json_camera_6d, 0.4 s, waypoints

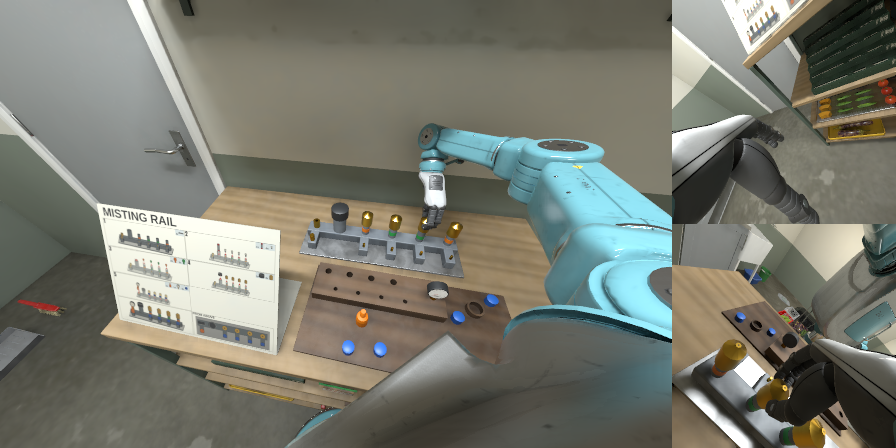R 263 -11 649, -1 71 71, -11 70 -70, 26, tips 15 25 124, 24 66 125, 6 66 126. L -398 610 350, 0 70 71, 50 62 -61, 96, tips 15 12 123, 21 -106 124, 4 -106 125. Base. Head -30 46. Camera 1431, 0 -70 -71
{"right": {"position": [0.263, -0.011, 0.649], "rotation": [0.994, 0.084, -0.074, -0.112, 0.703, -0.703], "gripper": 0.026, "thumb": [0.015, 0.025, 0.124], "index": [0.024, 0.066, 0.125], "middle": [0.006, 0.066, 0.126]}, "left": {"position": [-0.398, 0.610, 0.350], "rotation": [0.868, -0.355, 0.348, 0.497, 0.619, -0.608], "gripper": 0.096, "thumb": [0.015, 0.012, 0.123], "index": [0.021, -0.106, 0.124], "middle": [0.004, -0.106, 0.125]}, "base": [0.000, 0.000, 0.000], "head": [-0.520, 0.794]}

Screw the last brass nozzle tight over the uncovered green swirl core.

{"right": {"position": [0.263, -0.009, 0.651], "rotation": [0.937, 0.255, -0.240, -0.350, 0.667, -0.657], "gripper": 0.010, "thumb": [0.017, 0.049, 0.117], "index": [0.022, 0.054, 0.122], "middle": [0.006, 0.054, 0.121]}, "left": {"position": [-0.398, 0.611, 0.350], "rotation": [0.868, -0.354, 0.348, 0.497, 0.619, -0.608], "gripper": 0.096, "thumb": [0.015, 0.012, 0.123], "index": [0.021, -0.106, 0.124], "middle": [0.004, -0.106, 0.125]}, "base": [-0.001, 0.000, 0.000], "head": [-0.520, 0.794]}
